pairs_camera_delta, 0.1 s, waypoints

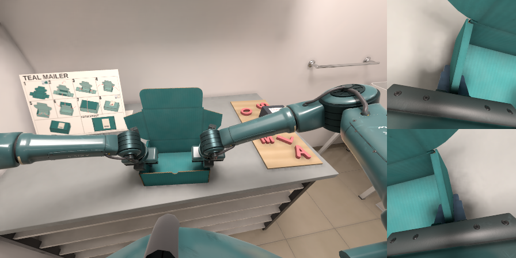R 47 128 610, -2 44 90, 100 -3 4, 10. L -182 139 598, -2 46 89, 100 -5 5, 9. Base. Head -9 41. Camera 1361, 0 -75 -66

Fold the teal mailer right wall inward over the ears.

R: position x=+4 y=+16 z=+16 rotation rx=+0.6 ry=-0.1 rz=+0.1 grip=-2 | L: position x=+1 y=+4 z=+3 rotation rx=+0.7 ry=+0.0 rz=-0.2 grip=-2 | base forward=+0 left=+0 turn_left=+0.0 | head pan=+0.3 tilt=+0.0
